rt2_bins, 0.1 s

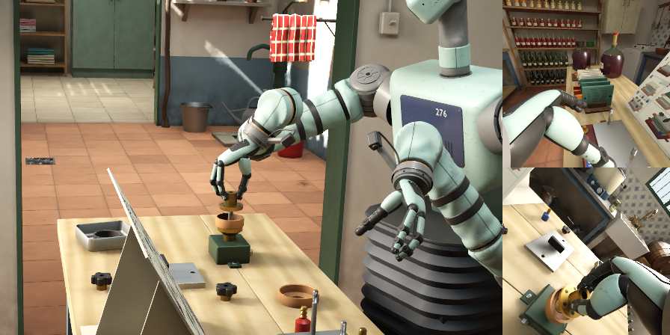R 547 -112 137, 0 1 -100, 95 -32 0, 15, tips 13 23 105, 18 50 105, 4 51 105. L 574 375 191, 71 -7 -70, -10 -100 0, 81, tips 13 10 103, 18 -89 104, 3 -90 105. Base. Camera 1382 1291 571, -52 -83 -23, -85 52 5

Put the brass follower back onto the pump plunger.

0 128 128 123 128 128 128 254 128 128 128 128 128 128 128 128 128 128 128 128 128 128 128 0 128 128 128 128 128 128 128 128 128 128 128 128
